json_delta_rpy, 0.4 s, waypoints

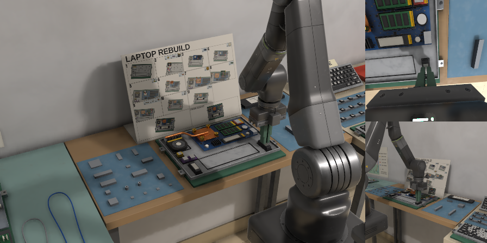R 425 -115 39, 0 0 -100, 0 -100 0, 4. Base. Camera -507 653 835, 76 -38 -52, -45 -89 -1

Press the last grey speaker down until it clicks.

{"arm": {"position": {"x": -0.4, "y": 0.4, "z": -6.5}, "grip": 0.06}, "base": {"forward": -0.1, "left": 0.0, "turn_left": 0.0}}
